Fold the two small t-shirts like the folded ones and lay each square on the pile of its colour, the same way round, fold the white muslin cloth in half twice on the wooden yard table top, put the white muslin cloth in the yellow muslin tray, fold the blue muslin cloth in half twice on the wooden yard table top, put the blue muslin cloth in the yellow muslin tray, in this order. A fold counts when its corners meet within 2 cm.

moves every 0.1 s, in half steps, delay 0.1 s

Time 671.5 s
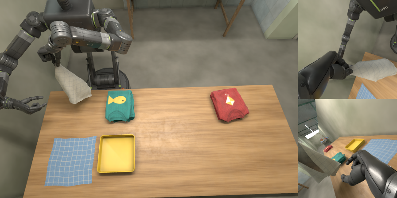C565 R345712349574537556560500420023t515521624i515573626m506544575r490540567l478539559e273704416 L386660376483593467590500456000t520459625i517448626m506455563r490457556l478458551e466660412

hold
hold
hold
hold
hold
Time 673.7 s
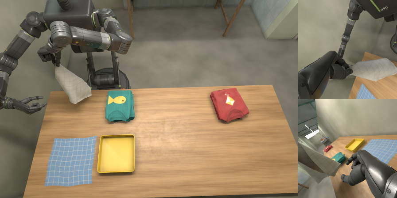C565 R345712349574537556560500420023t515521624i515573626m506544575r490540567l478539559e273704416 L386660376483593467590500456000t520459625i517448626m506455563r490457556l478458551e466660412

hold
hold
hold
hold
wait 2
R501494510500504500500t500501500i500499500
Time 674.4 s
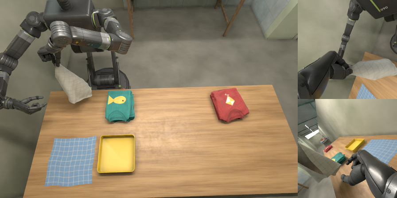C565 R345712349574537556560500420023t515521624i515573626m506544575r490540567l478539559e273704416 L386660376483593467590500456000t520459625i517448626m506455563r490457556l478458551e466660412

R503490520500508500500i500498500
R502488530500512498500i500499500
R502486532500514498500t500501500i500499500
R503484536502516498500
R507482541502518498500i500499500
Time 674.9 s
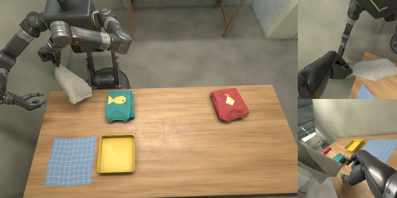C565 R346710354579536550554500416021t515522624i515572626m506544575r490540567l478539559e266705422 L386660376483593467590500456000t520459625i517448626m506455563r490457556l478458551e466660412

R509482547502520498500t500501500
R512480551500520496500
R518478555500522496500t500501500
R522478558500524496500i500499500
R526478556502522498500t500505499i500494499m500500499r500500499
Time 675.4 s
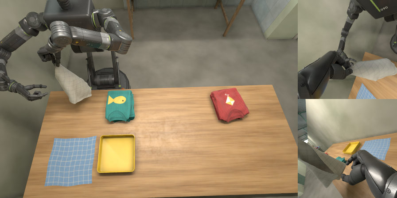C565 R349705366587533536538500407020t515523624i515571626m506544575r490540567l478539559e255702436 L386660376483593467590500456000t520459625i517448626m506455563r490457556l478458551e466660412

R530482550502520498500t500501500i500499500
R535482545500518498500e480460521
R537484539500516498500
R538486531500512498500m500500501
R540490527500510500500
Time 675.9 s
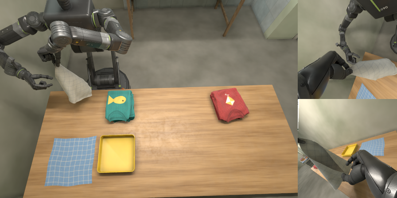C565 R357701377593531519520500402017t515524624i516569626m506544574r490540566l478539559e248692443 L386660376483593467590500456000t520459625i517448626m506455563r490457556l478458551e466660412

R543492521500508500500
R543492519500506500500
R543494515500504500500
R537496511500504500500
R533496508
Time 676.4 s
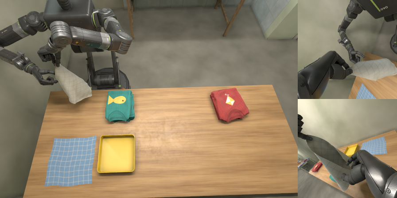C565 R367699382594531513514500401018t515524624i516570626m506544575r490540566l478539559e251692438 L386660376483593467590500456000t520459625i517448626m506455563r490457556l478458551e466660412

R530496506
R524496504
R520498503500502500500
R512498503
hold
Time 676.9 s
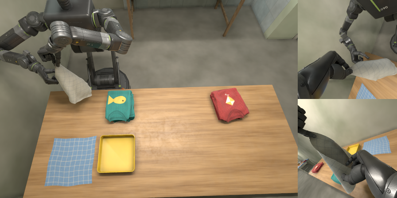C565 R374699383594531512513500401018t515524624i516570626m506544575r490540566l478539559e255698433 L386660376483593467590500456000t520459625i517448626m506455563r490457556l478458551e466660412

hold
R502502502500496500500
R502506500500492500500t500501500i500499500
R500510498500490502500
R500512498500488502500e496474496
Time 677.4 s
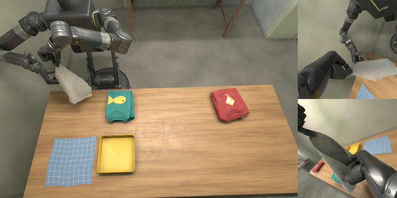C565 R375700383594531514515500401018t515524624i516570626m506544575r490540566l478539559e255697432 L386660376483593467590500456000t520459625i517448626m506455563r490457556l478458551e466660412

R500514500500484500500e496466494
R498516496500484500500t500501500i500498500e499466492
R497518490500484500500i500499500e503484490
R497518490498484500500e509514493
R499520492498480500500i499500500e512544495
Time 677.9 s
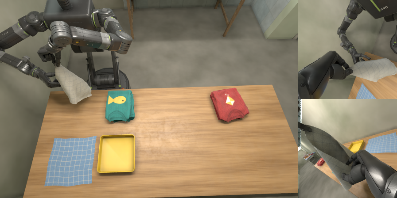C565 R374704382591531527528500404015t515526624i516568626m506544575r490540566l478539559e255691431 L386660376483593467590500456000t520459625i517448626m506455563r490457556l478458551e466660412

R499522492500476500500
R499526492500474500500t500501500i500499500
R499524492500476500500i500499500
R499522492500478500500
R499518492498480500500i500499500
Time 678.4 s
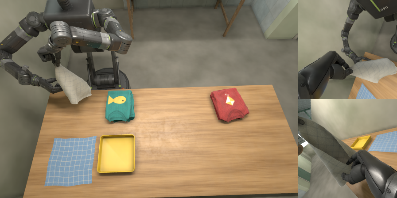C565 R373711380584531545547500412014t515526624i515568626m506544575r490540566l478539559e260703428 L386660376483593467590500456000t520459625i517448626m506455563r490457556l478458551e466660412

R499516492498482500500
R498512494500486500500
R498508496500488500500
R498508498500490500500
R500504500500494500500
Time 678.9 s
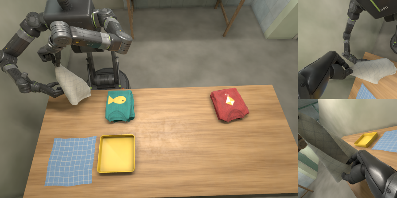C565 R372715378576531557560500420014t516527624i515567626m506544575r490540566l478539559e265709425 L386660376483593467590500456000t520459625i517448626m506455563r490457556l478458551e466660412

hold
hold
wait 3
R504500502
R506500504
R506500506
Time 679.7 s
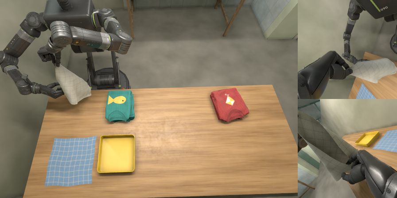C565 R372716377575531559562500421014t516527624i515567626m506544575r490540566l478539559e267709424 L386660376483593467590500456000t520459625i517448626m506455563r490457556l478458551e466660412

R506498506
hold
hold
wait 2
Rt500503500i500496500
Rt499505500i500494500
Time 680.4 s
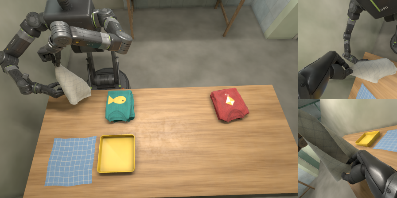C565 R372716378575531559562500421014t516527624i515567626m506544575r490540566l478539559e267709424 L386660376483593467590500456000t520459625i517448626m506455563r490457556l478458551e466660412

Ri500494500
Rt500505500i501493500
Rt500505500i501494500
Rt500505500i501493500
Rt500505500i501493500
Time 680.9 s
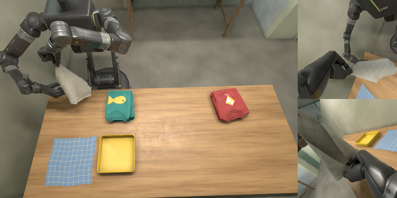C565 R372716378575531559562500421001t515534625i516557626m506544575r490540566l478539559e267709424 L386660376483593467590500456000t520459625i517448626m506455563r490457556l478458551e466660412

Rt500505500i501493499
Rt500505500i501493498
Rt500506500
Rt500508499
Rt500507498
